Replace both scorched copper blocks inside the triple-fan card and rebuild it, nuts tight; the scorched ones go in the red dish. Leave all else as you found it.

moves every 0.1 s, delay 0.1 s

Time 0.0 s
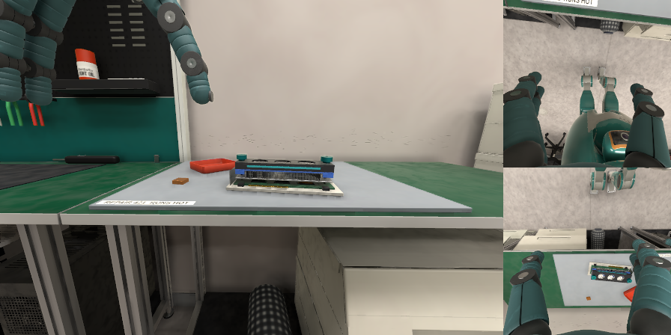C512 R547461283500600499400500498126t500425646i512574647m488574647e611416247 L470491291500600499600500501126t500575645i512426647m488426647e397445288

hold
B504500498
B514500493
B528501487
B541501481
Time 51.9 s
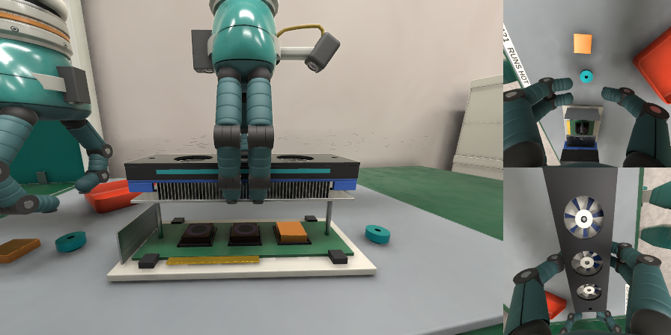C512 R498511295500600500503500400049t500467645i512533647m488533646e572448304 L449519296500600500497500600037t500528629i512474630m488474630e378458274

R503487505
R506490508
R510492513
R514494518
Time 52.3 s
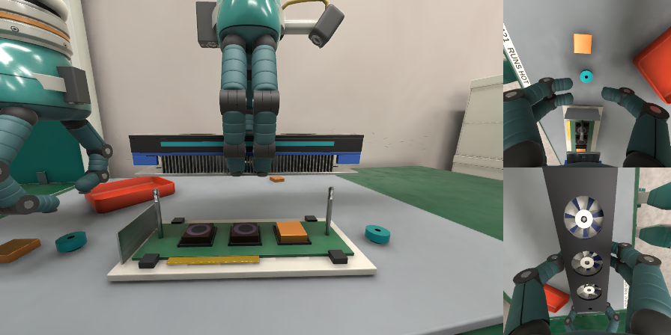C512 R499506297500600500504500400049t500467645i512533647m488533646e574446303 L449519296500600500497500600037t500528629i512474630m488474630e378458274

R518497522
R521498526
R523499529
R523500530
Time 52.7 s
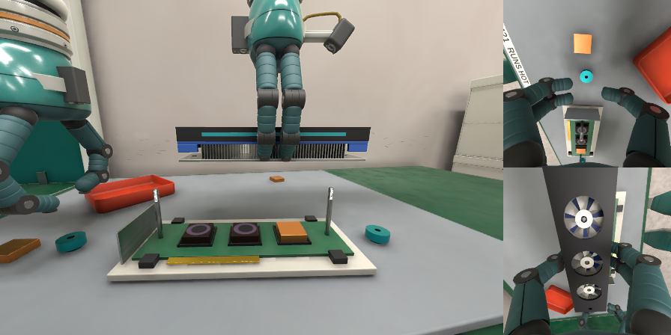C512 R507504307500600499504499400049t500467645i512533647m488533646e582447301 L449519296500600500497500600037t500528629i512474630m488474630e378458274

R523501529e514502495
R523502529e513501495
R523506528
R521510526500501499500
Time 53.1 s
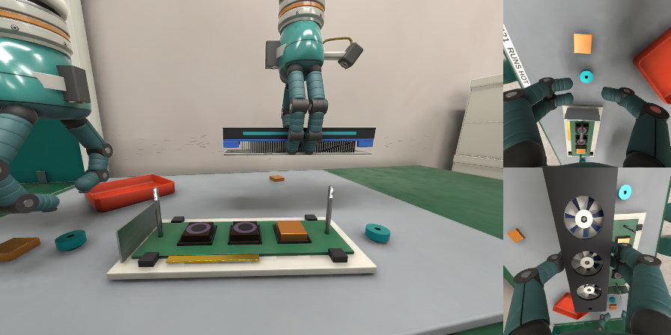C512 R517504320500600499504499400049t500467645i512533647m488533646e589448299 L449518296500600500497500600037t500528629i512474630m488474630e378458274

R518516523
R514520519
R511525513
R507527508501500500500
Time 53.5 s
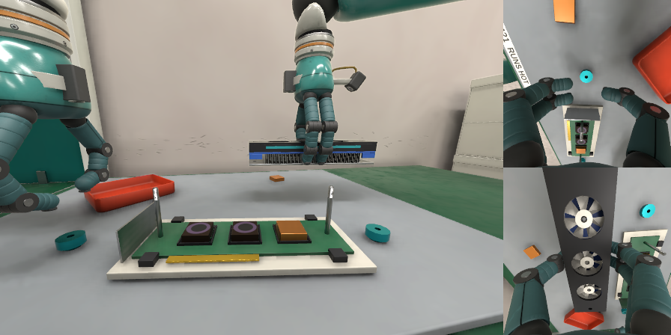C512 R525511330500600499503499400049t500467645i512533647m488533646e592452298 L449518296500600500497500600037t500528629i512474630m488474630e378458274

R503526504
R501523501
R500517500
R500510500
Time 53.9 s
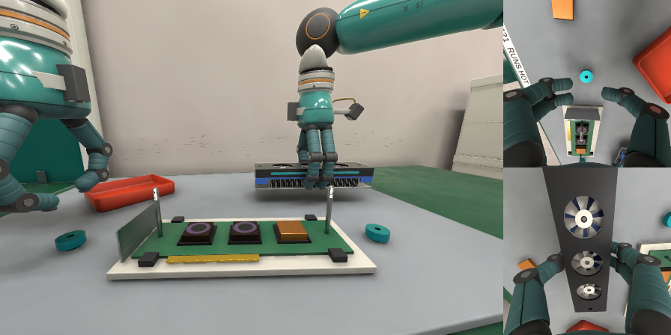C512 R527523333500600500503500400049t500467645i512533647m488533646e593458299 L449518296500600500497500600037t500528629i512474630m488474630e378458274

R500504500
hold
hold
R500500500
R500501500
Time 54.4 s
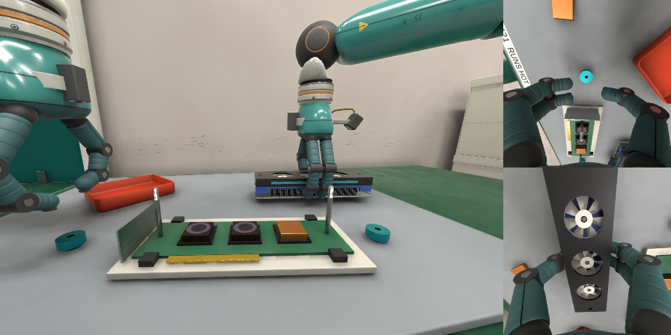C512 R527526333500600500503500400049t500467645i512533647m488533646e593460299 L449518296500600500497500600037t500528629i512474630m488474630e378458274

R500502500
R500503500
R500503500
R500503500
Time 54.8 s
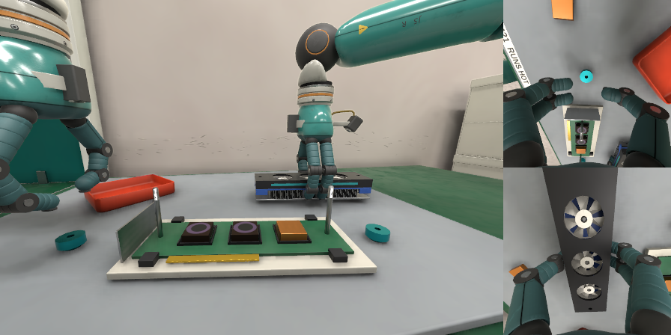C512 R527527333500600500503500400049t500467645i512533647m488533646e593460299 L449518296500600500497500600037t500528629i512474630m488474630e378458274

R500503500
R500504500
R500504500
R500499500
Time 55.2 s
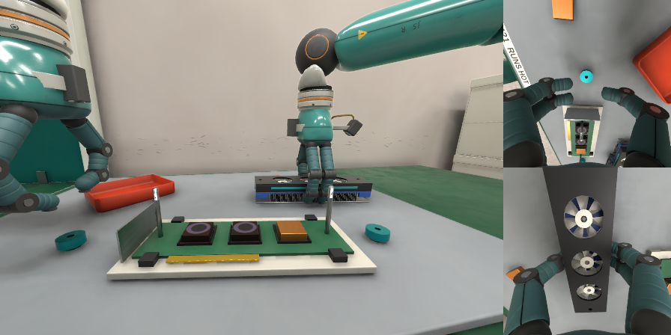C512 R527528333500600500503500400049t500467645i512533647m488533646e593461299 L449518296500600500497500600037t500528629i512474630m488474630e378458274

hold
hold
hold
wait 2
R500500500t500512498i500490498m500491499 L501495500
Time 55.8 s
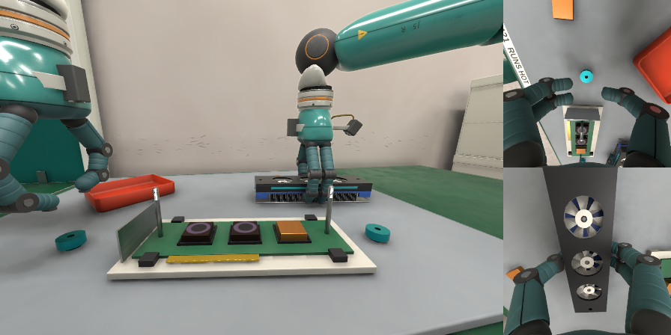C512 R527528333500600500503500400049t500467645i512533647m488533646e593461299 L449518296500600500497500600037t500528629i512474630m488474630e378458274

Rt500504500i500497500m500497500 L504491500
Rt500499500i500501500m500501500 L515492500
Rt500498500i500502500m500502500 L527496500
Rt500497500i500503500m500503500 L537501500
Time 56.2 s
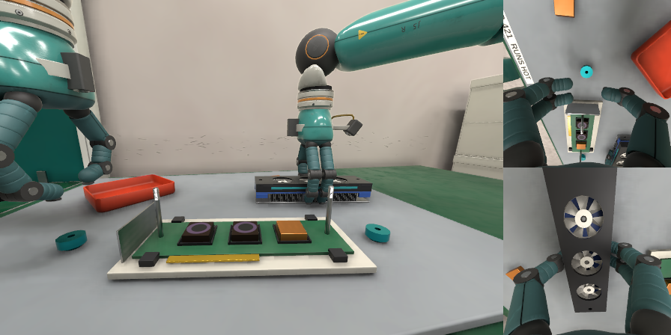C512 R527528333500600500503500400051t500466645i512533647m488533647e593461299 L452516296500600500497500600037t500528629i512474630m488474630e380457277

R500499500t500496500i500504500m500504500 L544506500499500500500
R500494500t500493500i500508500m500507500 L547509500
R500487500 L546510500e543507530
R500478500i500505500 L540511500500501499500e537505522
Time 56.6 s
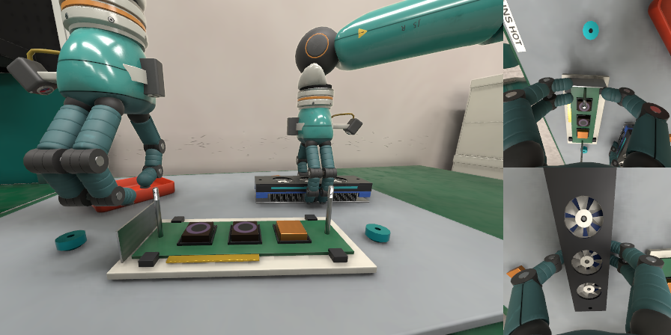C512 R527527333500600500503500400059t500461645i512537647m488538647e593460299 L470518296499600499497501600037t500528629i512474630m488474630e396461291

R499472500 L532511500
R497473508 L520510500500500499500
R496481514 L509510500
R495489516 L503506500
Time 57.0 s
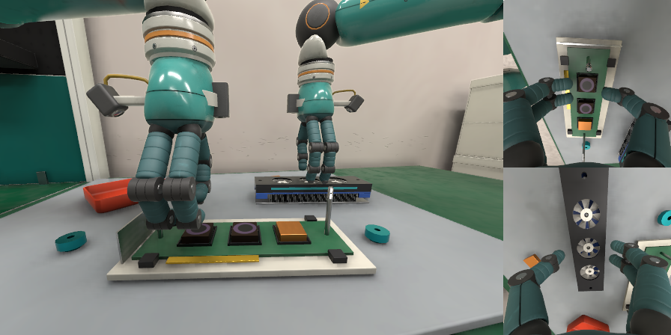C512 R526517334500600500503500400068t500458645i512542647m488542647e592456299 L484523296500600499498501600037t500528629i512474630m488474630e409464299

R495496514
R498499508
L499500500
hold
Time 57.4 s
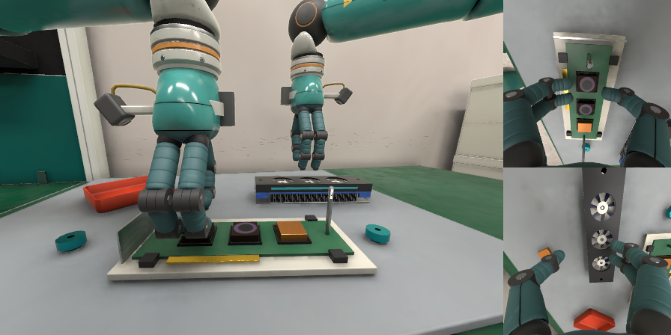C512 R525514340500600500503500400068t500457645i512542647m488542647e588455300 L485524296500600499498501600037t500528629i512474630m488474630e410465299

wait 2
Rt500498501i500502500m500502501
Rt500490503i500509502m500510502
Rt500480503i500521502m500518502
Rt500473500i500523501m500527500
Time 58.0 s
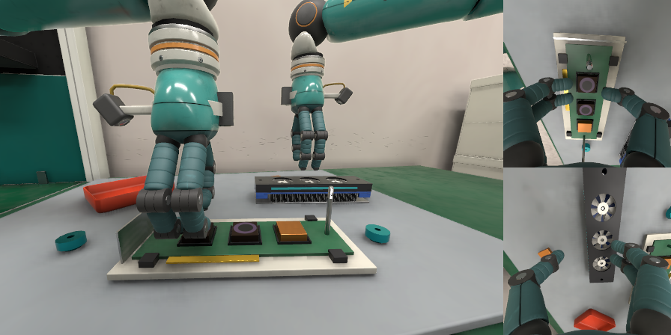C512 R525514340500600500503500400073t500455646i512544647m488544647e588455300 L485524296500600499498501600037t500528629i512474630m488474630e410465299

Ri500523498m500520499
Rt500487498m500516498
Rt500492498i500508498
Rm500504499
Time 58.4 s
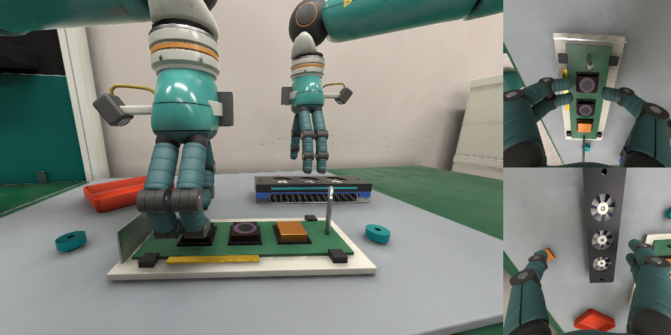C512 R525514340500600500503500400125t500429647i512571648m488570648e588455300 L485524296500600499498501600037t500528629i512474630m488474630e410465299

Rt500498499
L500502500
L500505500499500500500
L500508499
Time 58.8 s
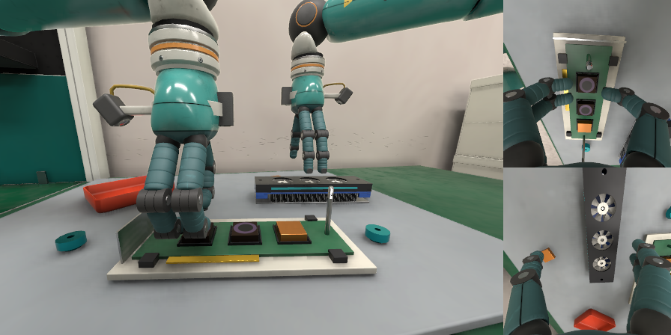C512 R525514340500600500503500400126t500425646i512573647m488574647e588455300 L485524296500600499498501600037t500528629i512474630m488474630e410465299

L500508499
L500506499
hold
hold
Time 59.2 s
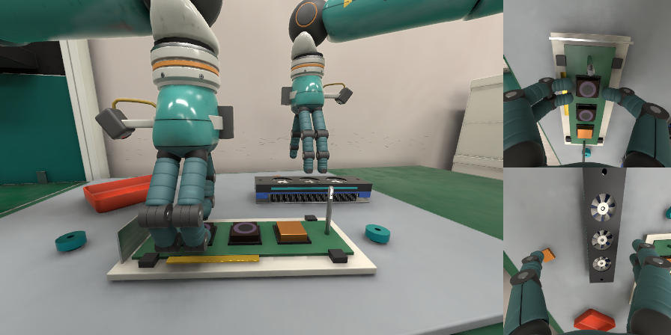C512 R525514340500600500503500400126t500425645i512573647m488574647e588455300 L485528296500600498498502600037t500528629i512474630m488474630e410467299

hold
Lt500495500i500505500m500505500
hold
Li500505500
Lt500497500i500505500m500505500
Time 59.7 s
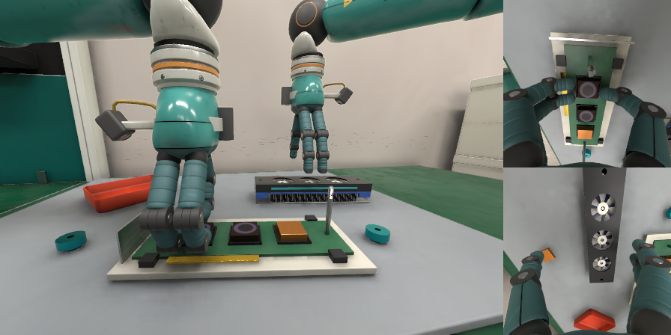C512 R525514340500600500503500400126t500425645i512573647m488574647e588455300 L485528296500600498498502600030t500524629i512477630m488477630e410467299

Lt500498500i500505500m500505500
Lt500498500i500505500
Lt500497500i500505500m500505500
Lt500501500i500500501m500502500
